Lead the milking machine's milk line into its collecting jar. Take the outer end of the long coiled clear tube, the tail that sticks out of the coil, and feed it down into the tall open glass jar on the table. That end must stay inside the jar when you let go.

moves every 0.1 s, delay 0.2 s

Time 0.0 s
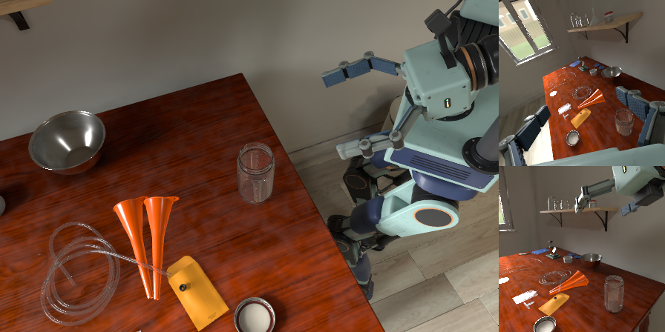C556 R528614355409541495496505600138e615541432

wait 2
R500501500499500500500
R500501500498501499500
R500502500496502499500
R499503500495503498500
R499504501494503498500
R499505501492504497500
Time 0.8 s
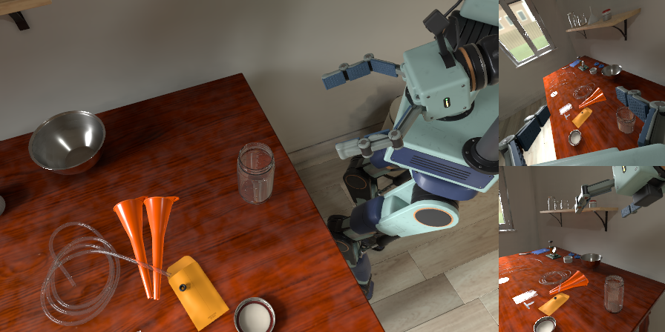C556 R528615355409542495498510600138e615541432

R500505501490504497500
R499506500489505496500
R499507500488506496500
R499507500486507496500
R500507500485508495500e505500498
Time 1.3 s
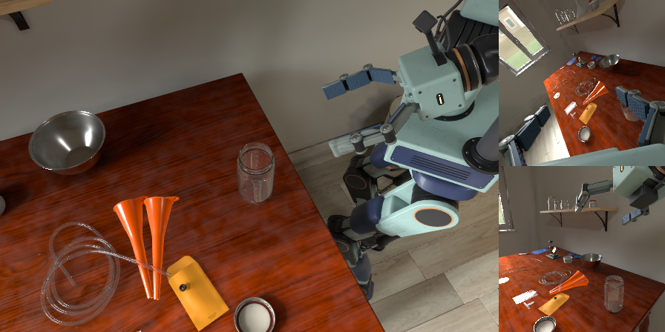C556 R527618355412547494508527596138e616541431

R500508500483509494500e506500498
R499509499482510494500e503500498
R499509499481511494500e502500498
R499509499479512494500
R500509499478512494500
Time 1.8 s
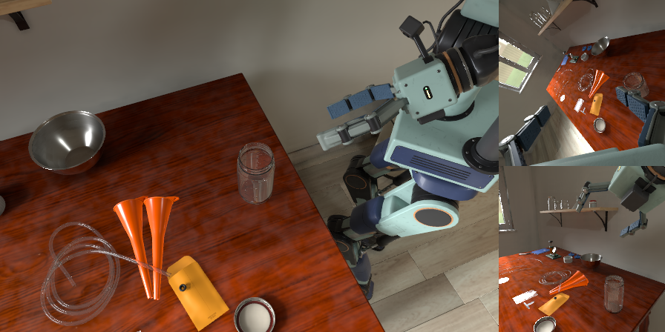C556 R527622355416553494528553580138e617541430

R499509499478513493500
R499509499476515492500
R499509498475516492500
R499509498474518491500e505500495
R498508497473519491500
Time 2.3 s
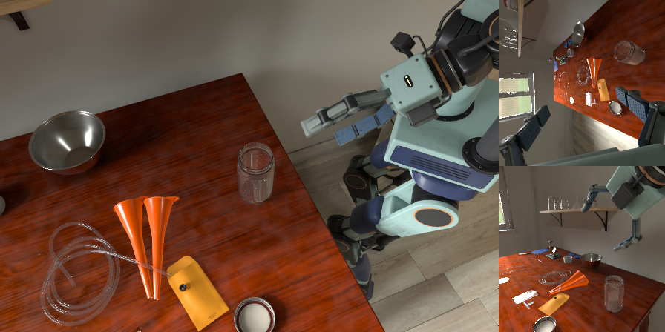C556 R526627355421561490553575540138e618541429

R497508497471521491500
R497508497470523489500
R496507497469524488500
R495506497467527487500
R492505497464532486500
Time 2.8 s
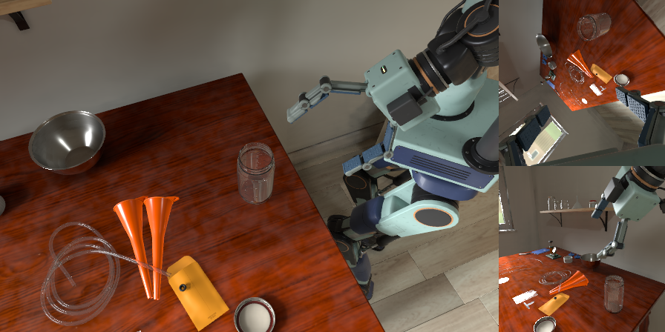C556 R525632353429569486569567473138e619541426

R489504497462536484500
R484503498458541482500
R478500499455546480500
R473496501456547480500
R469493502456547481500
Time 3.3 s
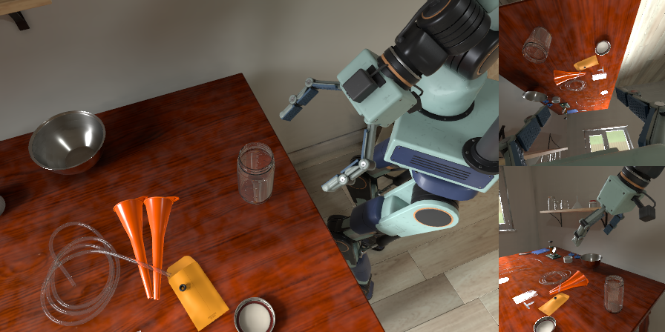C556 R519634352438576478534500406138e618540422

R465490505458546483500
R460486509458546484500
R455483513459545485500
R448480519459545487500
R437477525463542491500
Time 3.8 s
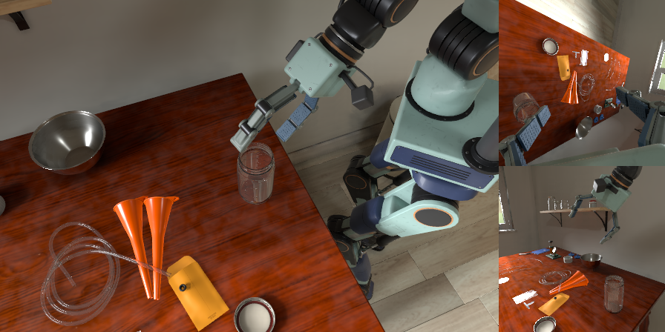C556 R499629354442575469444435449138e610539417

R426477525476528498500
R432485514500503506500
R452497499521482510500
R469503488531471512500
R477506484534467513500
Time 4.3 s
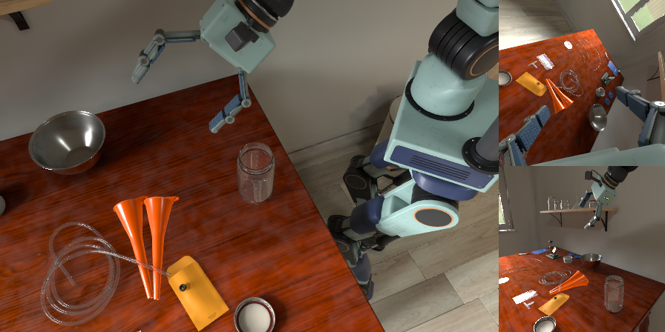C556 R464619364433568470428430503138e593540410

R481509484533467512500
R482510483533466511500
R483511484532467510500
R483512485531467510500e477510488
R483512487530468510500e479510488
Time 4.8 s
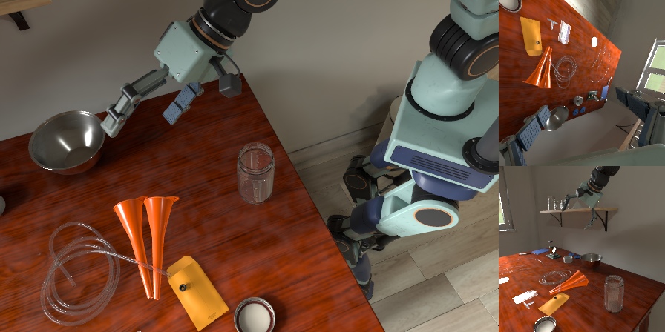C556 R452623356436572472467442425138e577543404

R484512487530467510500e478511490
R483512489529468509500e478511492
R483512489528468508500e478512492
R483513490528469508500e479513492
R484513491527469508500e481513493
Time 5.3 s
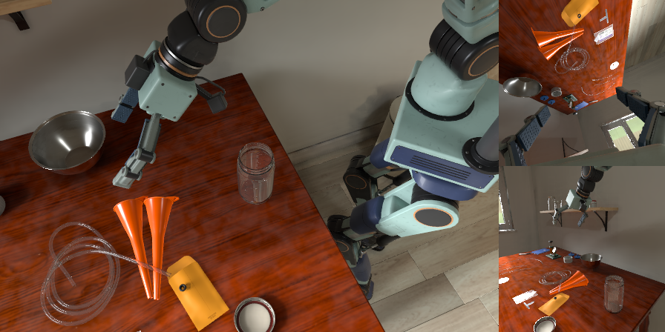C556 R443630349440576475531493405138e564549398

R485513493526470508500e482513493
R485513494526470507500e482514493
R485513494525471507500e482514494
R484513495524472507500e483514495
R485512496523473506500e484515495
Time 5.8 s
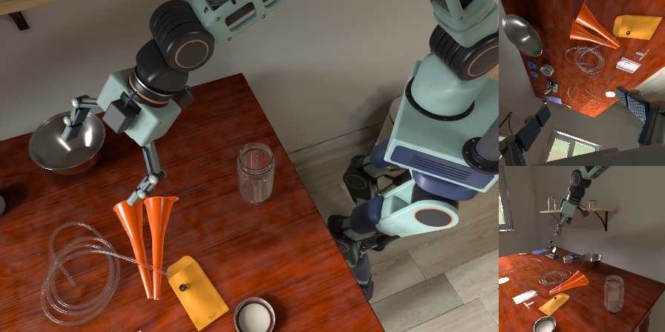C556 R434637344442579480574541447138e553557394

R486512497522474505500e485515495
R486512498521475505500e486514495
R487512499521475505500
R487512499521476505500
R488511500519478504500
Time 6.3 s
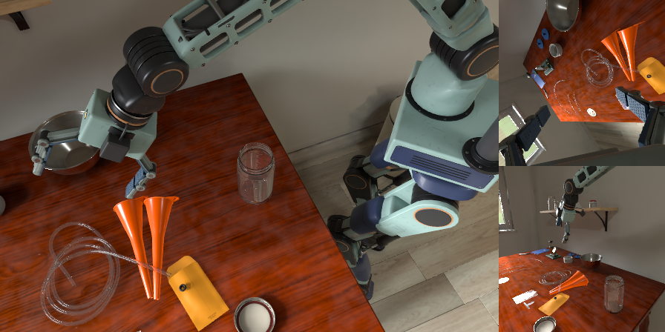C556 R426644343443581485580559511138e544565392

R488511500519479504500
R488510501518480503500
R489510501517480503500e491513495
R489510503516482503500
R491509502515483502500
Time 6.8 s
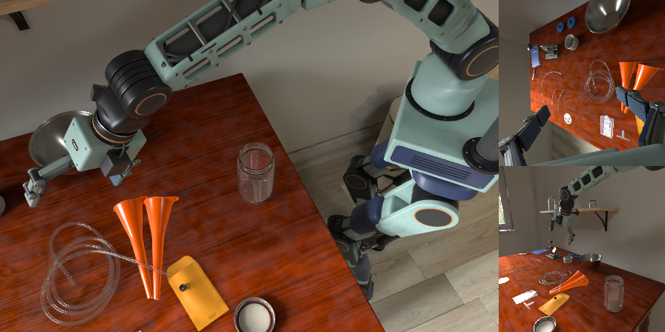C556 R420650343443581491561550562138e537573390

R491509503514484502500
R491508504513485502500
R492507502512487501500
R493507502512488501500
R493507503511488501500
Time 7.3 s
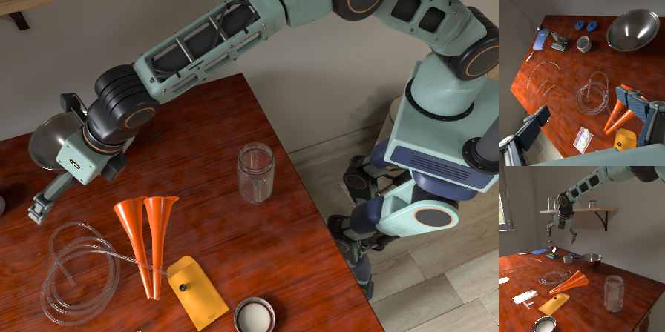C556 R415655345442581495535531588138e532580389

R495506503509490501500
R495505503508491501500
R496505502507492501500
R495504503507493501500
R496503502506494500500
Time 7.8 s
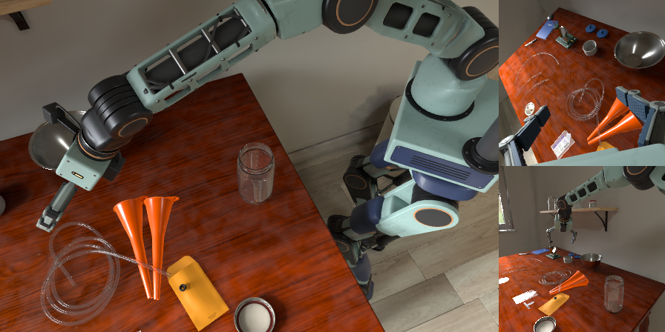C556 R412659346442581498516514598138e529585388

R497503501504495500500
R498502502503497500500
R499501502502498500500
hold
hold
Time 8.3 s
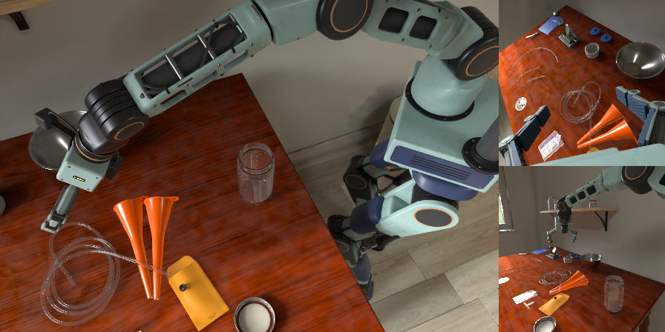C556 R410660347441581500507505600138e528588388

hold
R500500500
R500503500e501503498
R500510500e501509498
R500516499e500516499
R500522499e500520500
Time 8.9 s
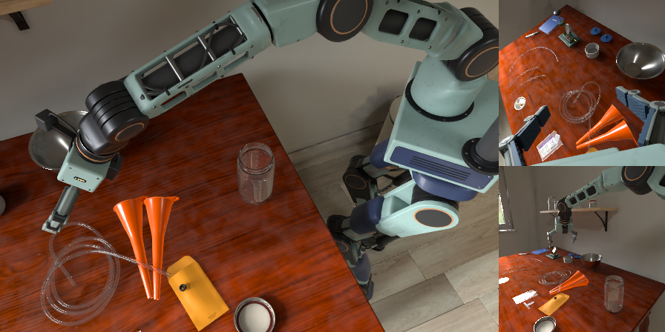C556 R410662347441581500506505600138e528588388

R500526500e499522499
R500524500e500521500
R500520500e500520500
R500519500e500520500
R500520500e500520500
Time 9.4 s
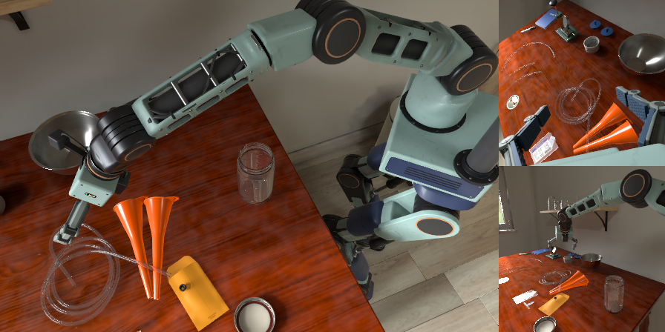C556 R410674347441581500506505600138e528599388

R500521500e500520500
R500519500e500520500
R500520500e500521500
R500521500e500521500
R500521500e500521500
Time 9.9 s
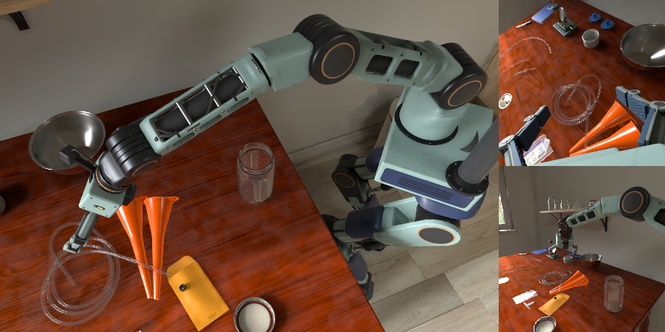C556 R410685347441581500506505600138e528610388

R500520500e500521500
R500518500e500521500
R500514500e501519500
R500507500e501511500
Re500502500
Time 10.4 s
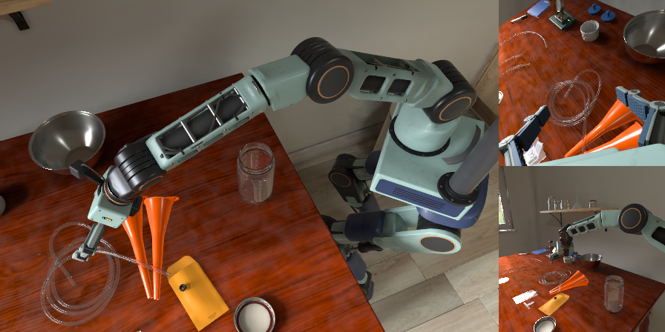C556 R410696347441581500506505600138e528621388

hold
R500502500501500500500
hold
R500500499500500500460
R500501500500500500460
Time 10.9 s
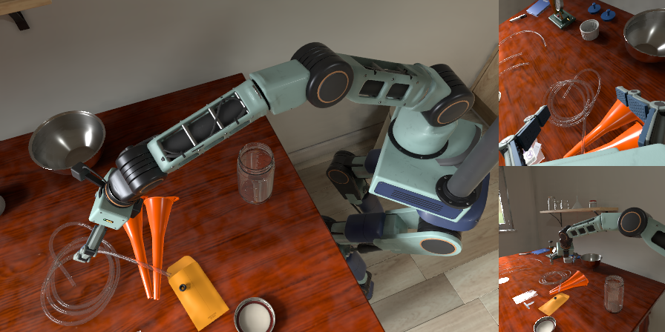C556 R410697347441581500506504600138e528624387

R500504500500500500460
R500509499500500500460
R500513498500500500460
R499518497501499500460
R499521497501499500460
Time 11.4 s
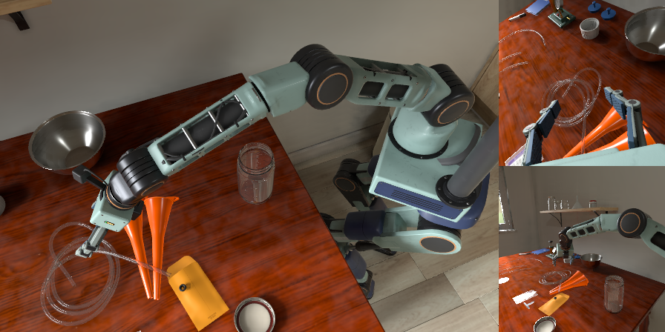C556 R410699347441581500506504600093e528625387

R498523497501500500460
R498522498501500500462
R496522498
R494519498
R492517498
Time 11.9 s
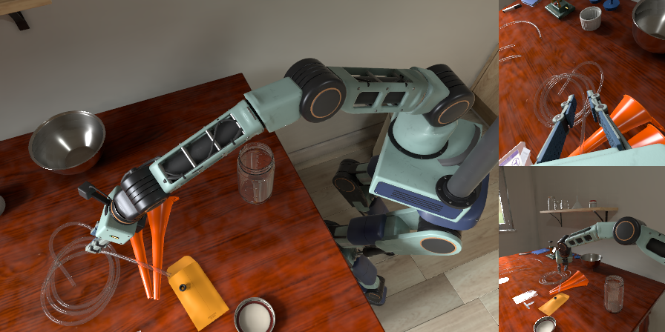C556 R409711345442581501506503600021e526631385

R492516499
R493515500
R494514500
R496513500
R499512499
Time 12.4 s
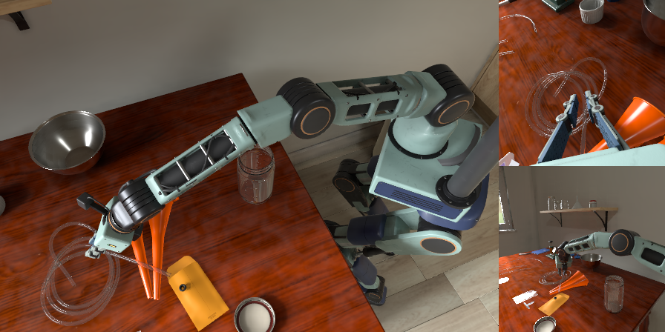C556 R405720345442581501506503600019e522641383

R499508499
R500505500
R500503500
hold
R500503500
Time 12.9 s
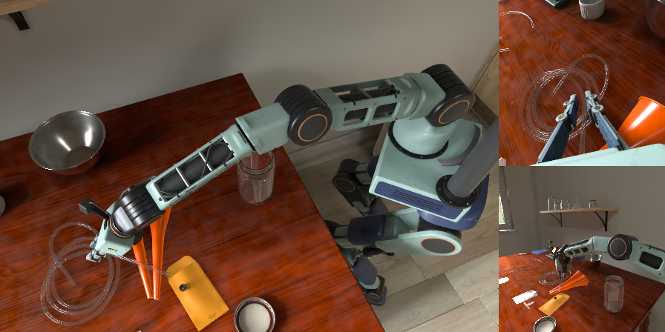C556 R404724345441581501506503600019e522645382

hold
R500503500501500499481
hold
R500503501500500500500
hold
hold
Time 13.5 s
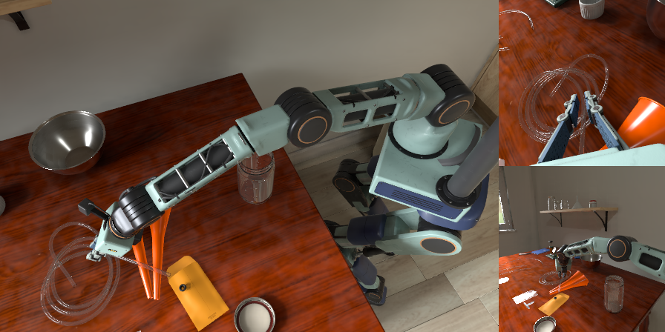C556 R404724345442581502506502600011e521646382

hold
hold
hold
Re496503507
R501501499e494504511
Re495504511
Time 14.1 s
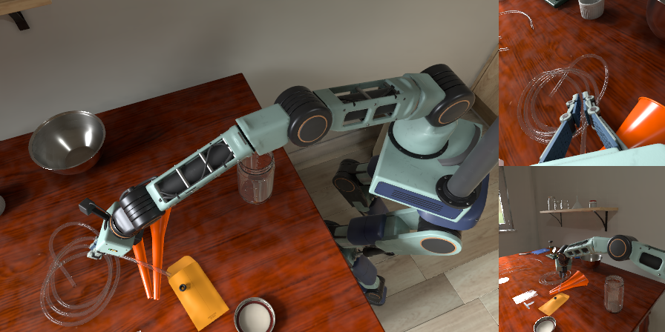C556 R404724345441581502506502600008e522645382

hold
R500502500e496505509
R499501500e496506509
hold
R498500501
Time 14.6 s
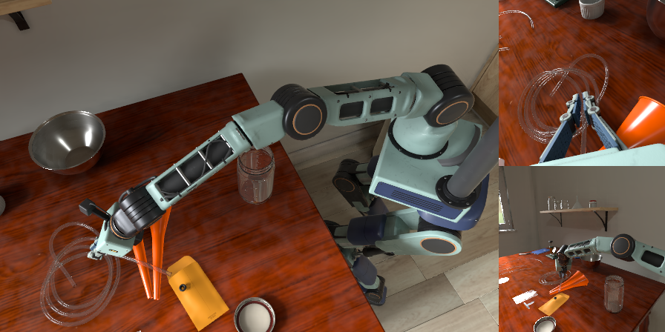C556 R405724345441581502506502600008e519647387

R497500502
R495497503
R494494504500501500500
R494487503
R494479502500501501500
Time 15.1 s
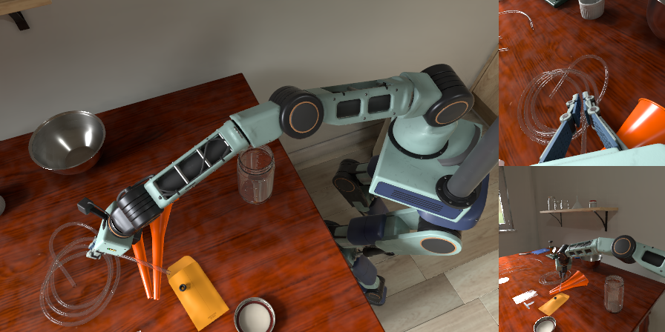C556 R403724346442581502506502600008e519649388

R496469501501501502500
R497461500501501502500
R499455500503501504500
R500450499504501507500
R503448497505502509500
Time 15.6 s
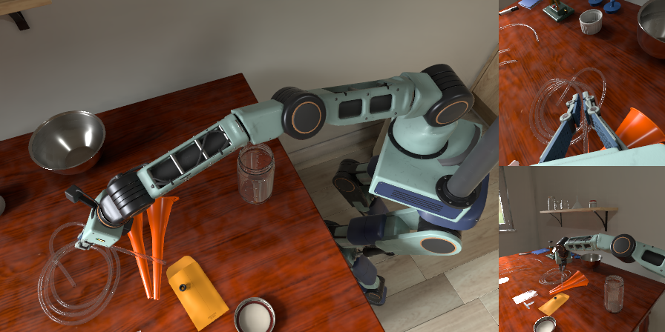C556 R401711347440580503507501600008e520647386

R505448497506503510500
R507450499507503511500
R510451502507502511500
R515454506507502511500
R520457511507503510500e525460505
